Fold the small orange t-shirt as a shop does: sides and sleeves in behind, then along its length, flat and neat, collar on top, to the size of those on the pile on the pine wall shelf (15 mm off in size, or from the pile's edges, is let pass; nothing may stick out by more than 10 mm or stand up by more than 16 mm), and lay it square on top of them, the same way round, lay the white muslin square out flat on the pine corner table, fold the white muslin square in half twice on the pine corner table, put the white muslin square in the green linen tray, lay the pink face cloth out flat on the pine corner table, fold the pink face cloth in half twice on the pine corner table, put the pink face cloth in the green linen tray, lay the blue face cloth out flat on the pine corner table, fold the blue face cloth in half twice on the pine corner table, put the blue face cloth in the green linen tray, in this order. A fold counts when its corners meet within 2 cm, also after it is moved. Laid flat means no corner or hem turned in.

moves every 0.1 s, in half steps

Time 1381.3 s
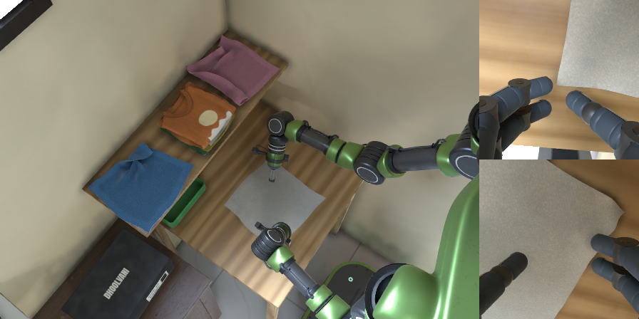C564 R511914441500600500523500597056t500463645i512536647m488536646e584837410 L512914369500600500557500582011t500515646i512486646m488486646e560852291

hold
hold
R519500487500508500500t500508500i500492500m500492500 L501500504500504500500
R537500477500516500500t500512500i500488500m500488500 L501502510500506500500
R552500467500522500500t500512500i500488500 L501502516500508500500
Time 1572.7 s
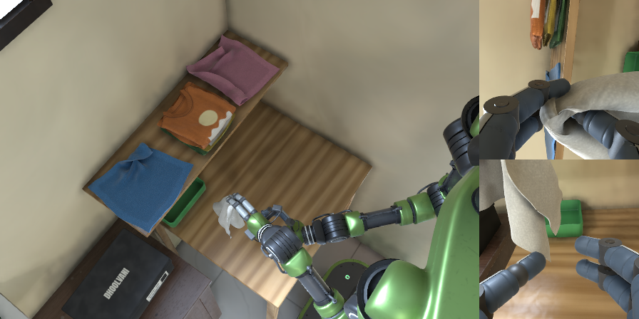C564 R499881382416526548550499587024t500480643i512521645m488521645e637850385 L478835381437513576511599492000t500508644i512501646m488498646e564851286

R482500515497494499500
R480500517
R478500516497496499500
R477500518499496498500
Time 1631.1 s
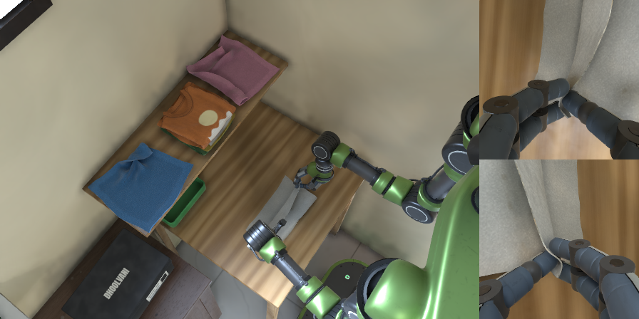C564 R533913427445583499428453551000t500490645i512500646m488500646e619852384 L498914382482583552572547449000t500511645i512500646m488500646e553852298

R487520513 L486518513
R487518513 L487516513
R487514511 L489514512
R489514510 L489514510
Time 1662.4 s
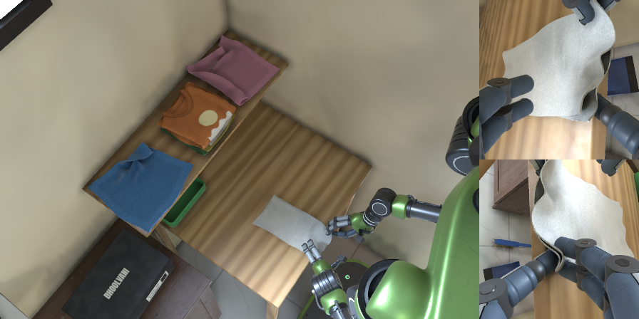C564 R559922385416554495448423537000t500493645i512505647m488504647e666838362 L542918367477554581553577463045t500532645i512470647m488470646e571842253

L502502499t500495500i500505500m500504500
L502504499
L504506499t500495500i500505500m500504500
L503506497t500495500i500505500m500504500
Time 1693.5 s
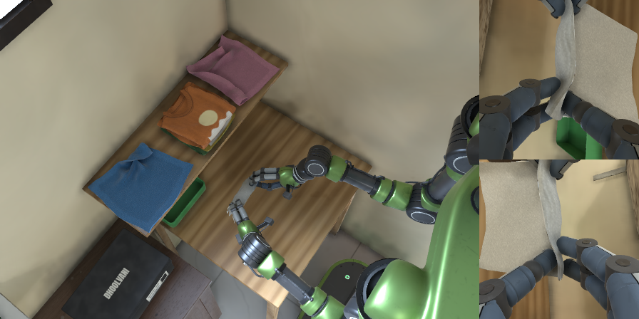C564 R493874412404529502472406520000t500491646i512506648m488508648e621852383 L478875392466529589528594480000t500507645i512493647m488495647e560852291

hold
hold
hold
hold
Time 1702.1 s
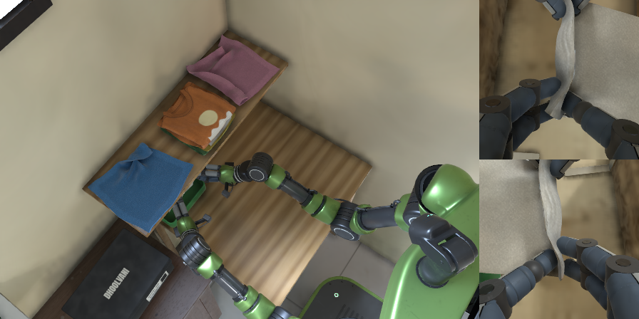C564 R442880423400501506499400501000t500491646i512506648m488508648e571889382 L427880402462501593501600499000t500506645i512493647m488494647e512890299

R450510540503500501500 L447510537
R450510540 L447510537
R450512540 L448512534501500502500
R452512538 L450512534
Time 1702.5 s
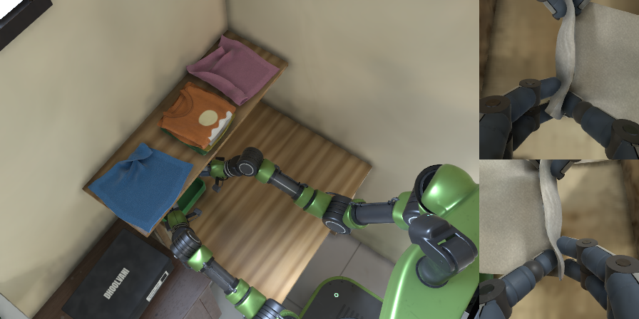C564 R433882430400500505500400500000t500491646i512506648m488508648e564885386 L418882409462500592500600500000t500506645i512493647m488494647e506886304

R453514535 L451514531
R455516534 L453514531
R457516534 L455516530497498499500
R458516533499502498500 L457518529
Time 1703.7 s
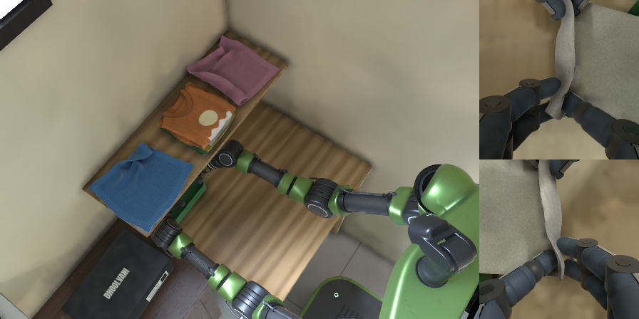C564 R418892440400503505497400502000t500491646i512506648m488508648e549871395 L403892419462503592503600498000t500506645i512493647m488494647e492872314

R497514503
R501508502 L497508499499500498500
hold
hold
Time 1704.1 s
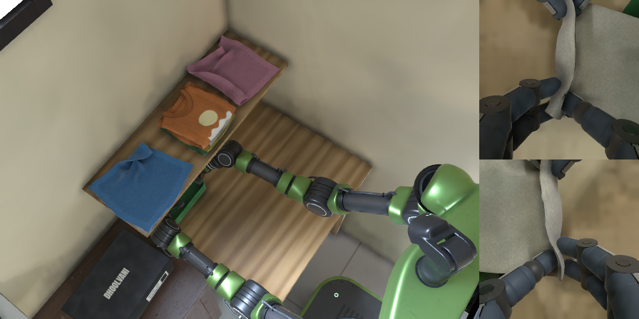C564 R417893441400504505496400503000t500491646i512506648m488508648e548870396 L402894420462504592504600497000t500506645i512493647m488494647e491871315

hold
hold
hold
L501498497
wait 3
R501508504 L500508500
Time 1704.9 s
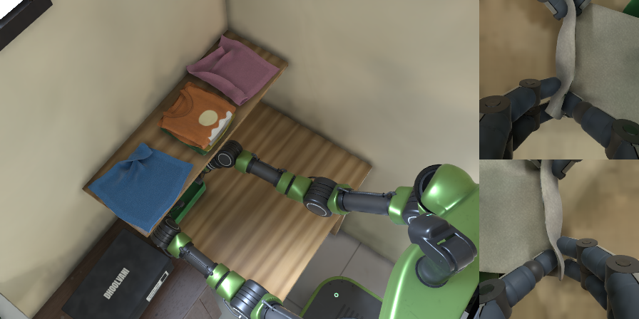C564 R417894441400504505496400503000t500491646i512506648m488508648e548870396 L402894420462504592504600497000t500506645i512493647m488494647e491871315

R499518504 L498518501
R500524506 L499526503
R500526506 L499528503
R501526504 L501526502
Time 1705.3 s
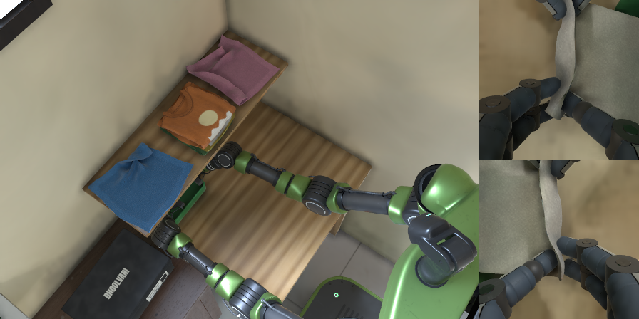C564 R417897441400504505496400503000t500491646i512506648m488508648e547869396 L402898421462504592505600497000t500506645i512493647m488494647e490870315

R503524503 L502524499
R506520500 L503520497
R509516497497500499500 L506518494
R513514494497500497500 L510514492497500497500
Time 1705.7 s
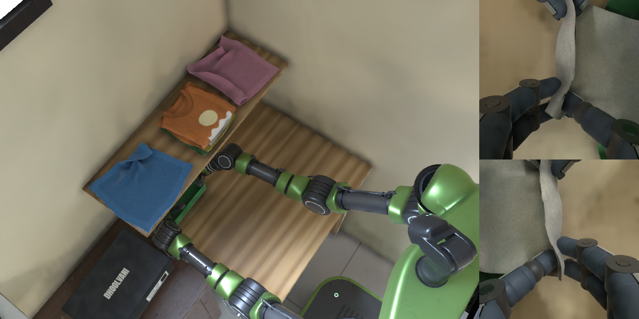C564 R417901441400505505496400503000t500491646i512506648m488508648e547868397 L402901420462504592505600497000t500506645i512493647m488494647e490869316

R516512492496502493500 L515512489496498495500
R518510490495502491500 L516510486493498492500
R520508489492500490500 L518508485492500490500
R521508488492500488500 L518508485492500488500
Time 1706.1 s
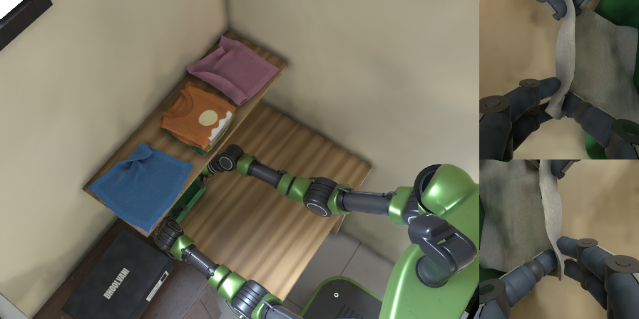C564 R419903440401509505491401507000t500491646i512506648m488508648e548870396 L404903419462509592509599494000t500506645i512493647m488494647e491871315

R520506489491500486500 L518506485491500486500
R520506489491500486500 L516506486489500487500
R520506489489500485500 L516506486489500487500
R520506489489500485500 L516506486489500485500
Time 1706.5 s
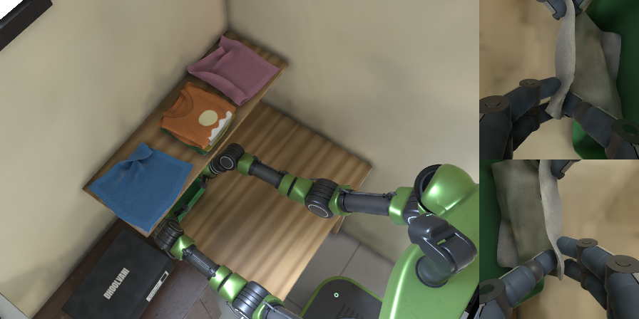C564 R422904438402517504483402512000t500491646i512506648m488508648e549871395 L407905417463517591516598488000t500506645i512493647m488495647e492873314

R518506490490500484500 L516506486489500485500
hold
R509502497496500493500
hold
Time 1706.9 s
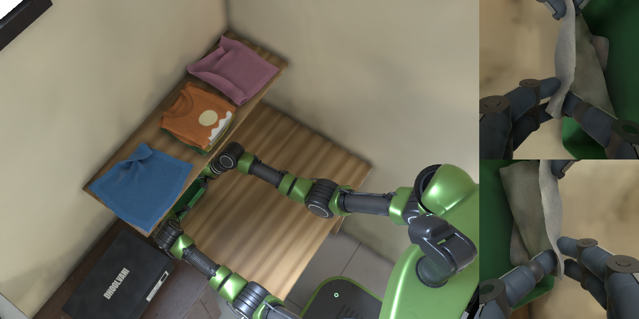C564 R423905437403523504478404516000t500491646i512506648m488508648e549871395 L409906416464523591522596484000t500506645i512493647m488495647e492873314

hold
hold
hold
R507496496497500497500 L506496494496500495500
R510496492495500491500 L509496489493500492500
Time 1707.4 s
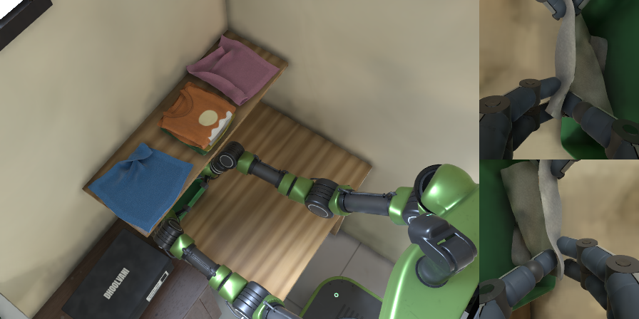C564 R424905437403524503477404517000t500491646i512506648m488508648e549871395 L409906416465524590523596483000t500506645i512493647m488495647e492873314

R513494489492500488500 L512494485492500488500
R515494489491500486500 L514494485491500486500
R515494489491502486500 L514494485491500486500
R517496488491500486500 L514496485489500487500
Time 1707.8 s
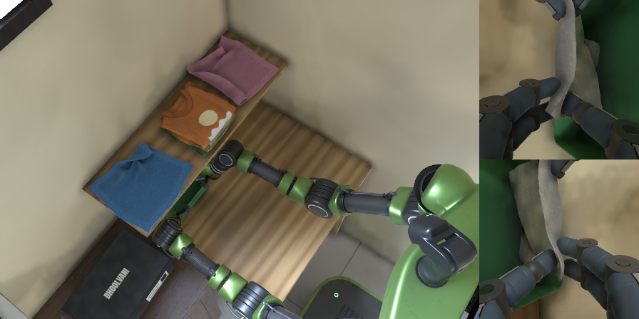C564 R425905435405531502470407521000t500491646i512506648m488508648e549871395 L411905414467531589530593479000t500506645i512493647m488495647e492873314

R517498488489500487500 L514496485489500487500
R517498488489500487500 L516498484489500487500
R519498487489500487500 L516498484491500486500
R519498487491500486500 L516498484491500486500
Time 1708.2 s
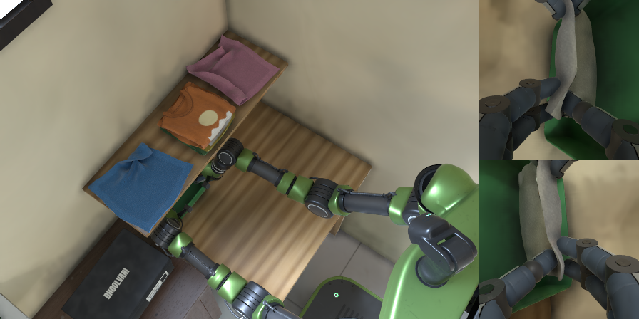C564 R427905433407537500464410526000t500491646i512506648m488508648e549871395 L413905412469537587536590474000t500506645i512493647m488495647e492872314

R519500487490500484500 L516500484489500485500
R519502487490500484500 L516500484489500485500
R519504487488500483500 L516504486488500483500
R519506487487500481500 L516506486488500483500
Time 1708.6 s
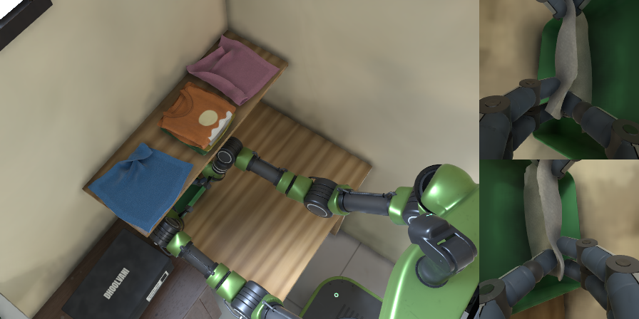C564 R430906431411546498456416531000t500491646i512506648m488508648e548870395 L416906410473546585544584469000t500506645i512493647m488495647e491872314

R518510490487500479500 L516508486485500482500
R516510490487500481500 L514510487485500482500
R513508494489500485500 L511508490489500485500
hold
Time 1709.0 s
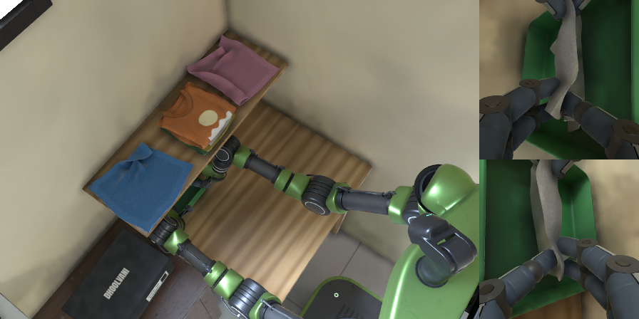C564 R432908429416553494448422537000t500491646i512506648m488508648e547868396 L418908408477553581551578463000t500506645i512493647m488495647e490870315

hold
hold
hold
R500500500499500496500 L499500498497500497500
R498500501496500495500 L496502499496500493500
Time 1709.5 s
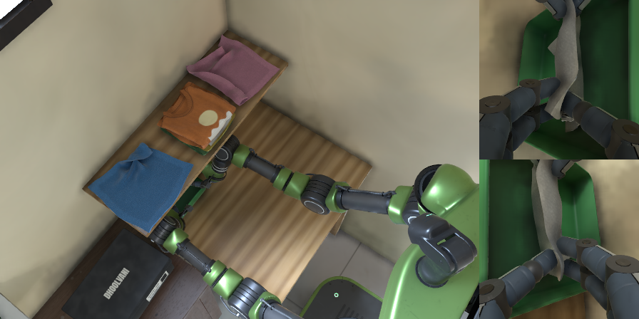C564 R433908429417555494447424537000t500491646i512506648m488508648e546867397 L418908408478555581552576463000t500506645i512493647m488495647e489869316

R496502501495500491500 L492504503493500492500
R495502504492500490500 L491504503492500490500
R495502504492500490500 L491504503492500490500
R494502502492500490500 L491502503492500490500
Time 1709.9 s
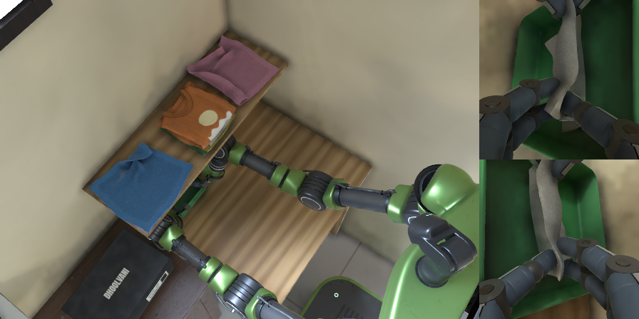C564 R431909430419558492444428540000t500491646i512506648m488508648e543862399 L417909409481558579556572460000t500506645i512493647m488495647e486864318

R494502502495500491500 L491504503t500470480
R496502501496500493500 L489502504496500495500
R497502503 L489504504496500495500
R497502503496500495500 L489504504
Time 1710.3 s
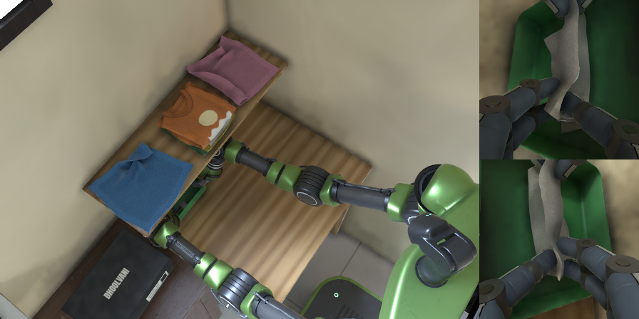C564 R430910430421561490441431542000t500491646i512506648m488508648e539857401 L415910410483561577559569458000t500506645i512493647m488495647e482858321

R497502503 L489504506497498497500
R497502503 L491506505497498497500
R501500502499502498500 L494502502
hold
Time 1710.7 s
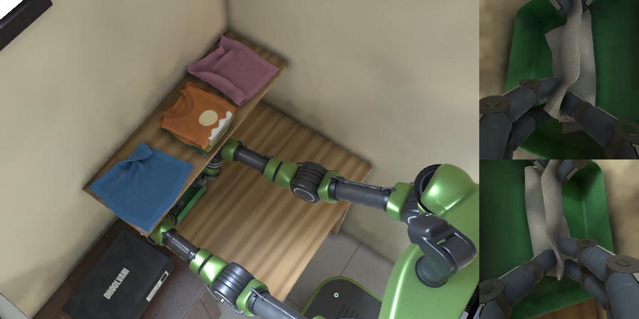C564 R429910430423562489440432543000t500491646i512506648m488508648e537853402 L413911411484563576560567457000t500506645i512493647m488495647e479852323

L501498497
hold
hold
hold
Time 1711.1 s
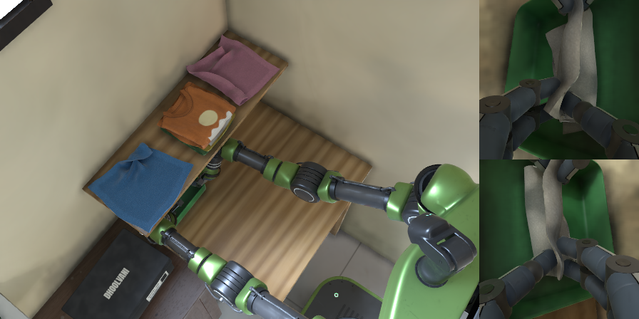C564 R429910431423563490440433543000t500491646i512506648m488508648e537853402 L412912411484563576561567457000t500506645i512493647m488495647e478850324

R502496499t500534478i500472484 L501496497t500470481i500526485m500525486
Rt500524485i500482489m500482489 L501494497t500480488i500517490m500516491
R500494500t500504495i500501496m500500496 L499492498t500500497i500499496m500498497
R501494502t500488499i500514499m500513499 Lt500515501i500486499m500485500
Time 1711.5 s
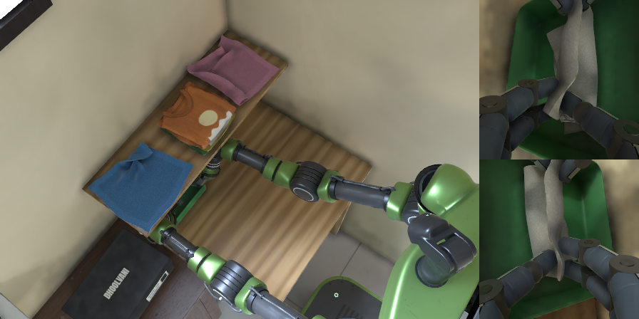C564 R429910431423563490440433543001t500491645i512508647m488509646e537853402 L412911412484563576561567457000t500507644i512491646m488493646e478850324

R501494502t500485500i500516499m500515500 L499492498t500518501i500485499m500483500
Rt500483501i500516500m500515501 Lt500519502i500484501m500483501
R500494500t500492501i500508500m500507501 L502492499t500508501i500492501m500492501
Rt500499500i500502500m500502500 L502492499t500502500i500498500m500498500
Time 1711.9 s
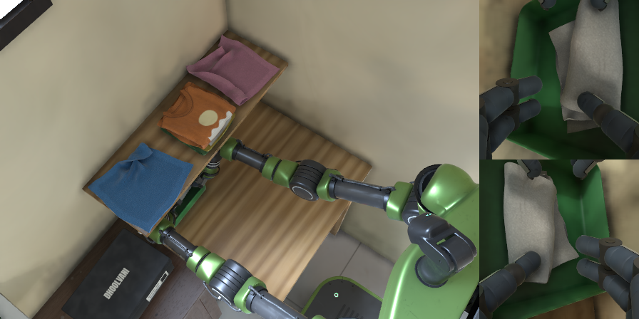C564 R428910431423563490440433543031t500475645i512523646m488523647e536851402 L411911412484563576561567457031t500525646i512476647m488476647e477848324

R500492500m500499500 L502492499t500498500i500501500
L502492499
R502494499 Lm500501500
hold
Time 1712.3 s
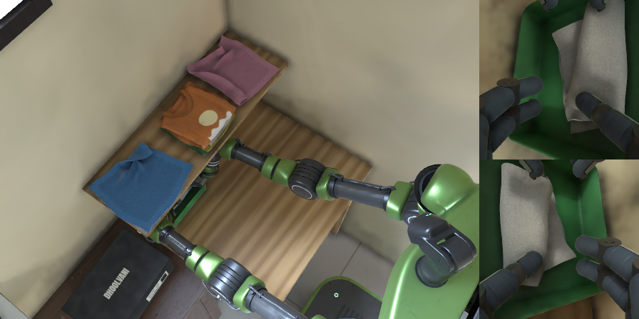C564 R428909432423563490440433543029t500477645i512522646m488522647e536850403 L411910412484563576561567457028t500523645i512478646m488477646e477847325

hold
hold
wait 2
L509490495507500508500
L514484491511500515500
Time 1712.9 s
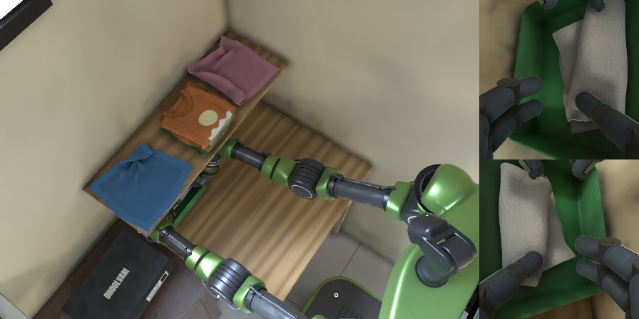C564 R428909432423563490440433543029t500477645i512522646m488522646e535850403 L411910412484562576560568458028t500523645i512478646m488478646e477848324

L521480487516500522500
L523474488517500524500
L525476487517498524500
L527476487515496525500
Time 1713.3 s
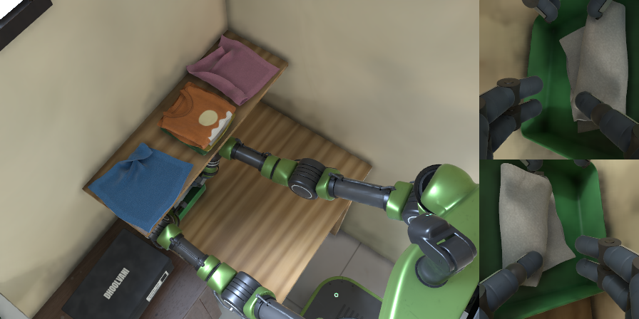C564 R428909432423563490440433543029t500477645i512522646m488522646e535850403 L414906411477554581552577463028t500523645i512478646m488478646e486864318

L527478487513494525500
L530478488513494525500
L530478488512494523500
L532478487510492522500
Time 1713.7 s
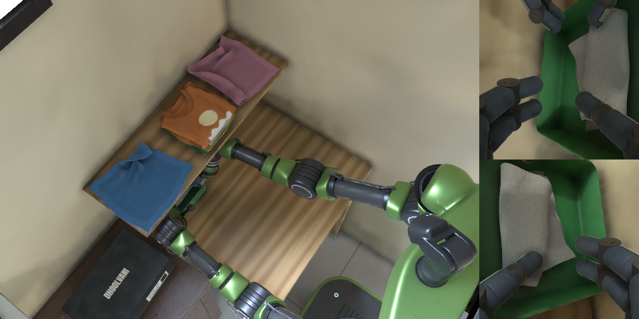C564 R428909432423563490440433543029t500477645i512522646m488522646e535850403 L417903409469546583543585470028t500523645i512478646m488478646e495875313

L532478487507488521500
L532478487505486520500
L533478487504484518500
L535478486503482516500
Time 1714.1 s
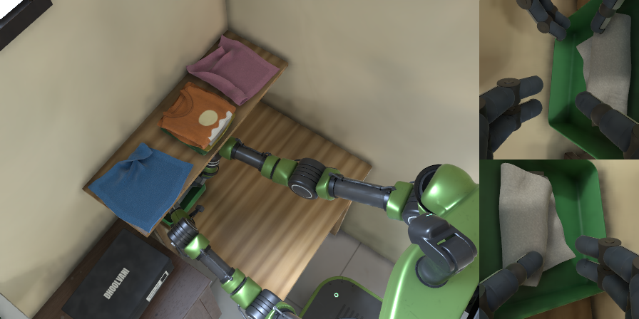C564 R428909432423563490440433543029t500477645i512522646m488522646e535849403 L422900407458538582534591476028t500523645i512478646m488478646e503882309

L535480484501482515500
R503498497 L535480484500482513500
L525484487499486511500
hold
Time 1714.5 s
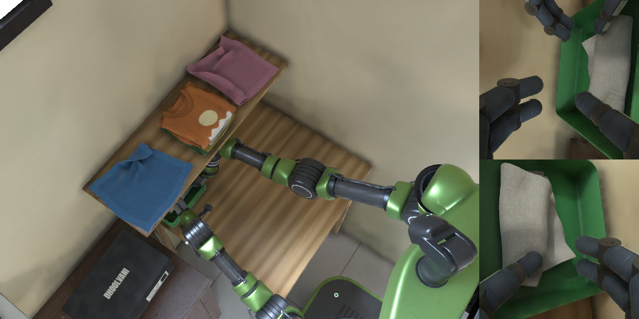C564 R428909432423563490440433543029t500477645i512522646m488522646e535849403 L427897405447535578530593479028t500523645i512478646m488478646e510886306

hold
hold
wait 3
L504498499
L506496498
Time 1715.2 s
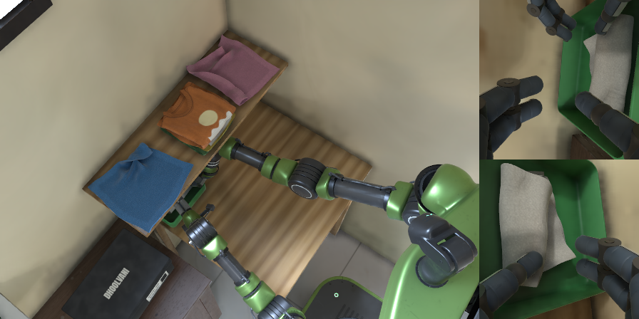C564 R428909432423563490440433543029t500477645i512522646m488522646e535849403 L427896404446534577529594479028t500523645i512478646m488478646e511887306

hold
hold
hold
R509490495504500507500 L501500502506490494500t500497500i500503500m500503500
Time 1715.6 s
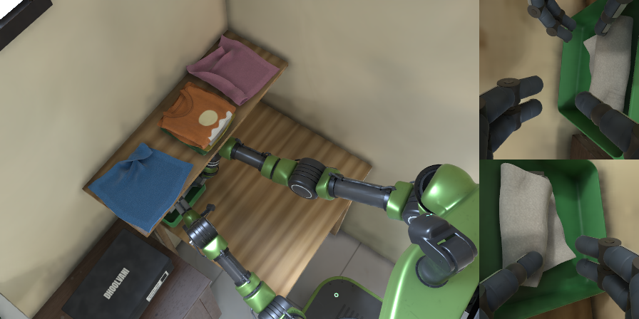C564 R428909432423563490440433543029t500477645i512522646m488522646e535849403 L428896404446534577529593479028t500523645i512478646m488478646e511887306

R515484493511500515500 L498502507511482488500t500495500i500504500m500505500
R520480491516498522500 L497504510513474483500i500504500
R525478492517498524500 L498502511514472480500t500495500i500504500m500505500
R525478494514498523500 L498502511516470480500t500495500i500504500m500505500
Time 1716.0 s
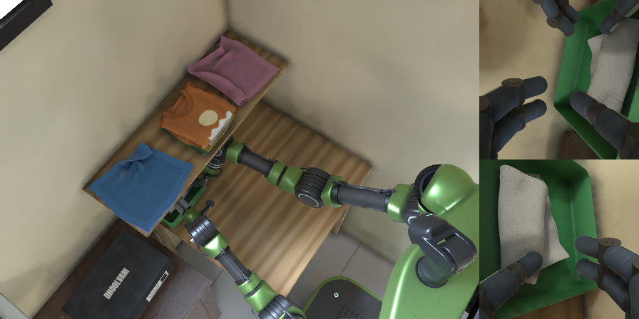C564 R430907431417556493446425538029t500477645i512522646m488522646e542862399 L427897405440534572538592489019t500518645i512482646m488482647e511887307

R528480495513498521500 L496504512516470480500t500495500i500504500m500505500
R528480497512498521500 L495504510516470480500t500495500i500504500m500505500
R531480498511498520500 L495502510516470480500t500495500i500504500m500505500
R534482499510498518500 L498502511516470480500t500495500i500504500m500505500
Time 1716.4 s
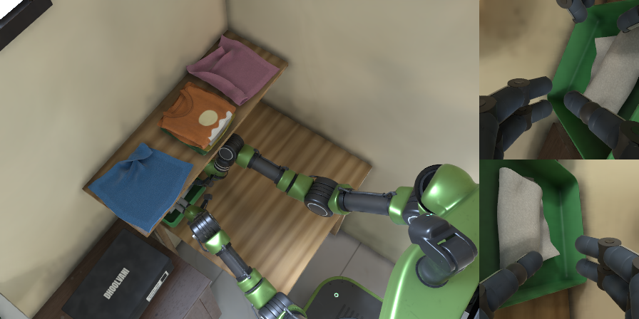C564 R434904431412547496454417532029t500477645i512522646m488522646e550871396 L426897407432535565548587504008t500512645i512486646m488488647e511886309

R534482499510498518500 L498502511516470480500t500495500i500504500m500505500
R532482502510498516500 L496502512516468480500t500495500i500505500m500505500
R532484502507498515500 L495504510516470480500t500496500i500505500m500505500
R532486502506496511500 L495504510516470480500t500497500i500505500
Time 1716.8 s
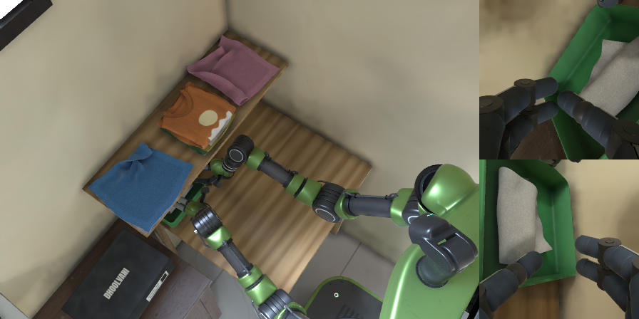C564 R438901431408539497461412527029t500477645i512522646m488522646e556877393 L425898409426537556556581520000t500507645i512491646m488493647e511885311

R532488502503496509500 L493504511516472480500i500505500
R533488504502496506500 L491504511518472479500t500496498i500502499m500503498
R534490505 L489506510520474478500t500486493i500509496m500511495
R532490506499496503500 L486508509522476478500t500478487i500516492m500518491
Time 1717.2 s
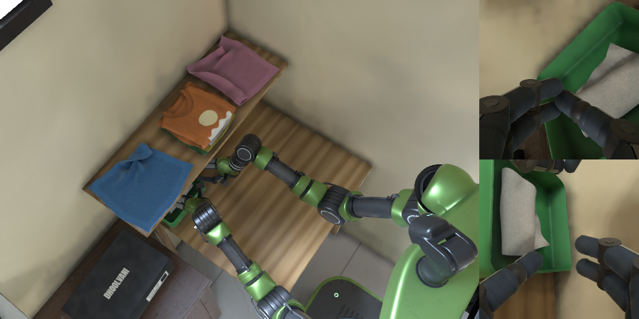C564 R443899432407536496464410525029t500477645i512522646m488522646e561881393 L423899411423541548560571536000t500504645i512495646m488496646e510883313

R532490506 L484510508522478478500t500482490i500513494m500515493
R534492505498496501500 L483510506521478476500t500491495i500507497m500509496
R534490505499496503500 L483510506521478476500t500498499i500501499m500503499
R532490506499496503500 L484510508523478475500t500502501i500498501m500500501
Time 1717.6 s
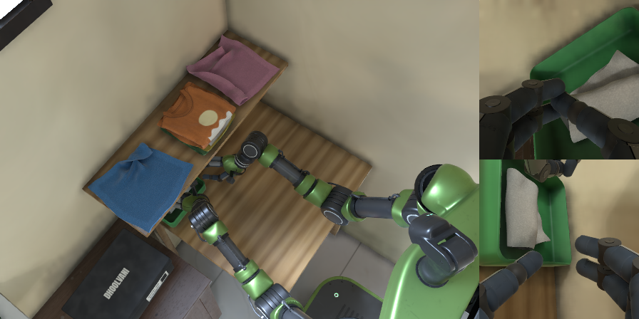C564 R448898433407535494464410526029t500477645i512522646m488522646e564882393 L420901412422546543563558551000t500502644i512496645m488497646e508882314

R532492506498496501500 L484510508523478475500t500501500i500498500m500501500
R532492508498496501500 L482508508524478477500i500499500m500501499
R532492506 L481508506524478477500m500501499
L481510506521478476500
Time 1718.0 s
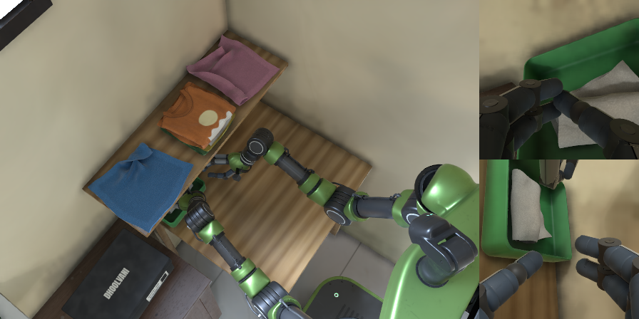C564 R453897434407535492464410526029t500477645i512522646m488522646e566884393 L417903414424550540563543565000t500504644i512494646m488496646e506880315

R513494502500498500500 L481510506521478476500
L484512508519480476500
R504498499 L484514508516482480500i500501500
L485518507511486482500
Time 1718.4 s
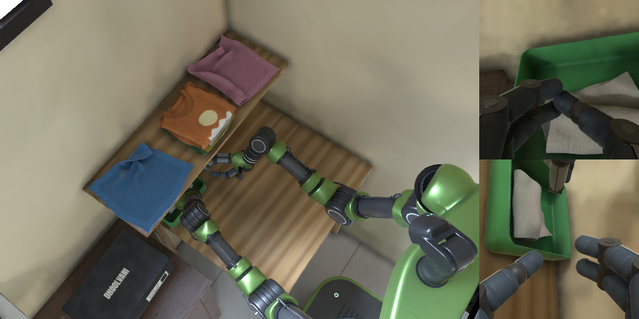C564 R455897434407535491464410526029t500477645i512522646m488522646e567884393 L414905415426556537559527576000t500504644i512494646m488496646e503878317

L487522506505488484500
L489526506498492488500
L489532506492494490500
L489532506490496491500
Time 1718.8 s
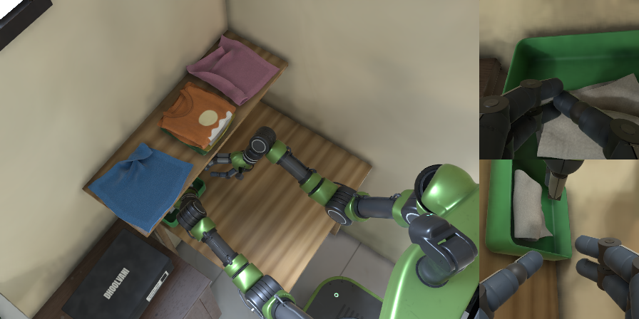C564 R455897434407535491464410526029t500477645i512522646m488522646e567884393 L412909416428561534557522579000t500504644i512495646m488496646e501875319

L491532505489496491500
hold
L498512501
hold
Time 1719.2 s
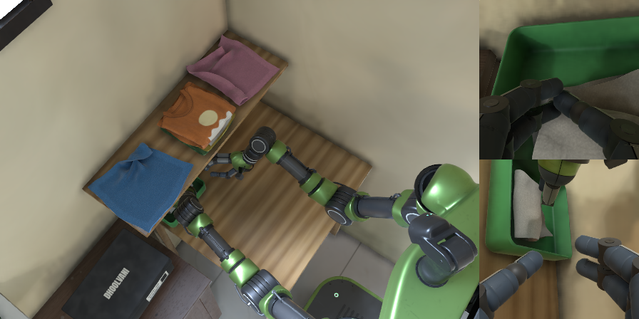C564 R455897434407535491464410526029t500477645i512522646m488522646e567884393 L411914417430565529556524579000t500504644i512495646m488496646e498871322

Lt500488494i500509496m500510495
Lt500478486i500517491m500518490
Lt500473481i500522487m500523486
Lt500475483i500520488
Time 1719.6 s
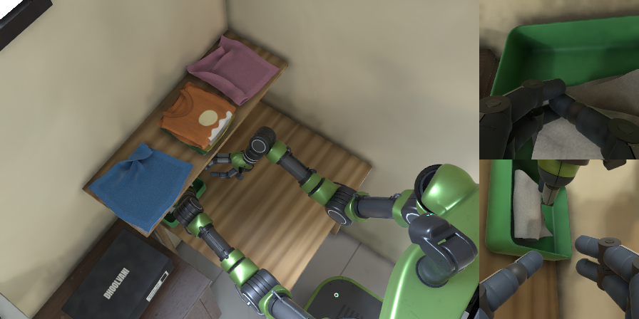C564 R455897434407535491464410526029t500477645i512522646m488522646e567884393 L411914417430566529556524579000t500499641i512498645m488499645e498871322

Lm500521488
R501496497 Li500518490
hold
hold
Lm500519489
hold
Lt500479486
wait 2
R502496499 L501496497
Re497506503 Le497504503
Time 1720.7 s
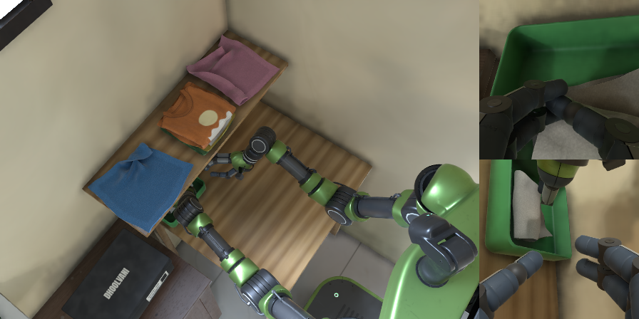C564 R455897434407535491464410526029t500477645i512522646m488522646e567884393 L411914417430566529556524579000t500497641i512499644m488500644e498871322

Re495516504 Le497516503
Re492526507 Le497528503
R501496497e490532508 L502496499e495536504
Re488536508 Le495538504
